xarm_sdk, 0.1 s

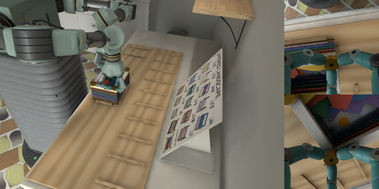R 481 -96 918, 0 -1 -100, 87 49 0, 22, tips 0 -20 133, 16 9 133, -16 10 133. L 379 58 918, 0 0 -100, -37 93 0, 21, tips 0 19 133, 17 -10 133, -15 -9 134. Base. Camera 770 -735 1499, -19 73 -66, 96 28 3
right.set_servo_cartesian([481.4, -96.4, 918.3, -179.8, 0.3, 119.6])
right.set_gripper_position(133)
right.move_thumb(0.0, -20.2, 132.6)
right.move_index(15.6, 9.0, 132.8)
right.move_middle(-16.4, 9.6, 133.0)
left.set_servo_cartesian([378.6, 57.9, 918.0, -179.9, -0.1, -158.2])
left.set_gripper_position(127)
left.move_thumb(0.0, 18.7, 132.9)
left.move_index(16.8, -10.0, 132.9)
left.move_middle(-15.3, -8.6, 133.6)
base.move(0.0, 0.0, 0.0)

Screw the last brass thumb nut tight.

right.set_servo_cartesian([481.4, -96.6, 917.0, -180.1, 0.6, 85.6])
right.set_gripper_position(39)
right.move_thumb(0.0, -17.2, 131.6)
right.move_index(12.6, 7.0, 130.8)
right.move_middle(-12.4, 6.6, 131.0)
left.set_servo_cartesian([378.7, 57.8, 917.7, -180.3, 0.1, -192.2])
left.set_gripper_position(32)
left.move_thumb(0.0, 15.7, 129.9)
left.move_index(10.8, -6.0, 128.9)
left.move_middle(-10.3, -5.6, 128.6)
